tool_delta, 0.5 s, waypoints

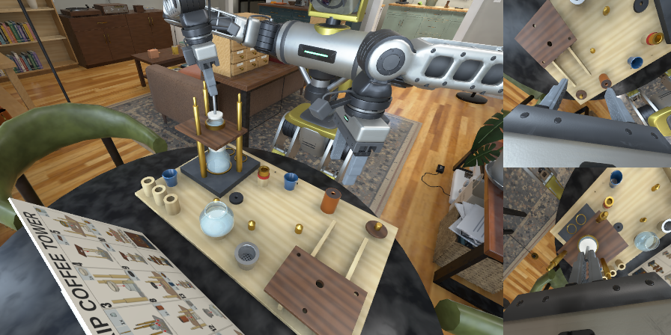R -97 241 616, 17 98 6, 36 -1 -93, 6. L 196 291 365, 0 100 0, -3 0 100, 70. Base. Camera 1296, 2 64 77, 100 -4 0

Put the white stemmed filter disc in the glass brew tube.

R497499509501499499494 L500500500 B500500500
